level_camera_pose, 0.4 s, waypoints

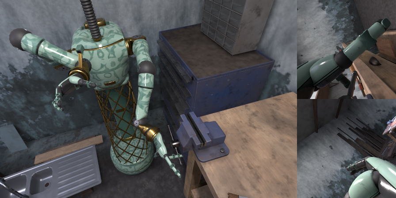R -215 282 335, 68 -12 -72, -72 2 -69, 81, tips 13 -10 103, 18 89 104, 3 90 105. L 65 608 324, 91 40 -10, 5 12 99, 62, tips 104 -9 31, 15 -38 104, 4 -129 86. Camera 1524, -6 68 73, 100 9 0
R446571334568488428428502431081t500500500i500500500m500500500 L516652331591540490505512599062t500500500i500500500m500500500

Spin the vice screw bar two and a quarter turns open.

R447571333568488428428502431081 L511660348591540490506512599062t500500501i500497501m500500501
